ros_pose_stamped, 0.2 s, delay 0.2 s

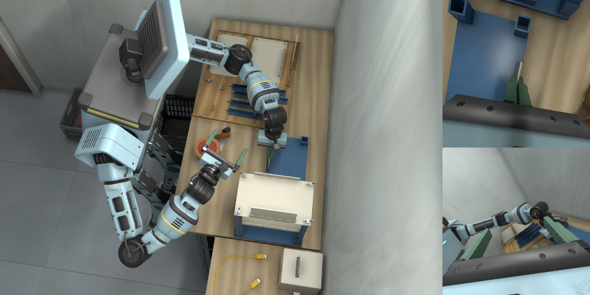R 403 -106 345, 24 97 -7, 92 -25 -31, 110. L 540 16 55, 4 -34 -94, -100 -9 -1, 2. Base. Camera 587 -849 1778, -13 44 -89, 97 24 -2
right_pose: {position: {x: 0.4026, y: -0.1057, z: 0.3454}, orientation: {x: -0.639, y: -0.354, z: -0.463, w: 0.502}}
right_gripper: {position: 0.1100}
left_pose: {position: {x: 0.5397, y: 0.0160, z: 0.0554}, orientation: {x: 0.725, y: -0.666, z: 0.132, w: 0.117}}
left_gripper: {position: 0.0022}
base: {forward: 0.0000, left: 0.0000, turn_left: 0.000}

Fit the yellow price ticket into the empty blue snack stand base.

left_pose: {position: {x: 0.5398, y: 0.0159, z: 0.0527}, orientation: {x: 0.725, y: -0.666, z: 0.132, w: 0.117}}
left_gripper: {position: 0.0202}
